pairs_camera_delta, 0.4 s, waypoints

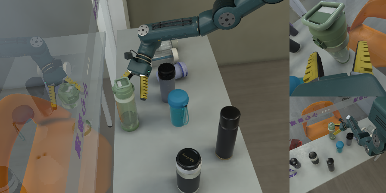R -60 -5 1147, -37 93 -6, -85 -31 42, 92. Camera 1705, -9 -70 -71

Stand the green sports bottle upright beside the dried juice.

position x=-12 y=+30 z=-2 rotation rx=+0.3 ry=+0.1 rz=+0.2 grip=-1
